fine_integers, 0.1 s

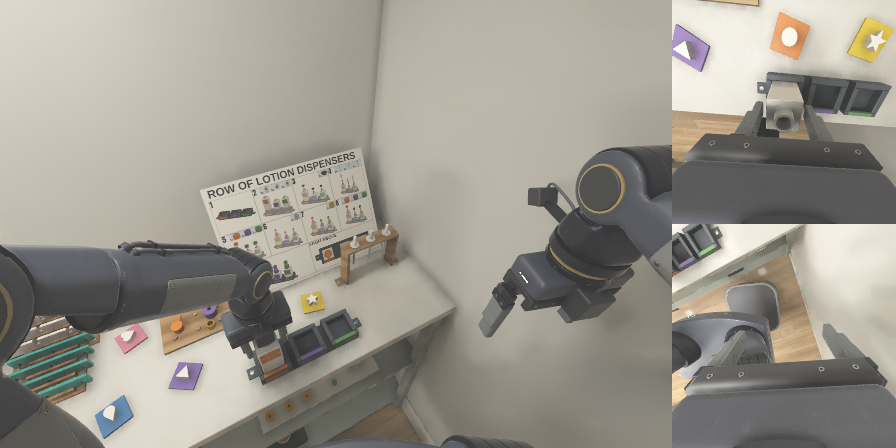R 218 -309 312, 0 0 -100, 0 -100 0, 110. L 353 72 99, 0 0 -100, 30 -95 0, 58. Base. Camera 52 -15 697, 71 -12 -69, -17 -98 0
21826,-30936,31188,-31399,41,16,11000,35294,7246,9890,31052,4718,8,5843,0,0,0

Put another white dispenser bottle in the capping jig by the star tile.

21821,-30928,31195,-31405,41,3,11000,35291,7309,10543,31041,4720,17,5843,7,-11,-1
